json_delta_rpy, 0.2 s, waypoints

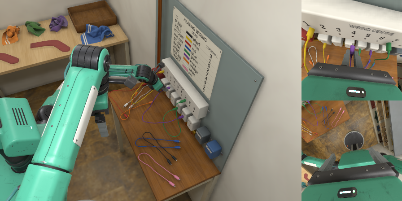R 348 5 1533, 0 0 -100, 0 -100 0, 110. L 651 516 1094, 60 17 -78, 27 -96 -1, 13. Base. Camera 417 -467 2110, 10 66 -74, 99 -16 -1

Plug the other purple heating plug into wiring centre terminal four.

{"right": {"position": {"x": -0.1, "y": 0.0, "z": 0.0}, "rotation": {"roll": 0.0, "pitch": -0.1, "yaw": 0.0}}, "left": {"position": {"x": 12.8, "y": 8.7, "z": 4.4}, "rotation": {"roll": -1.4, "pitch": 3.8, "yaw": -0.5}, "grip": 0.00}, "base": {"forward": -0.1, "left": 0.0, "turn_left": 0.0}}
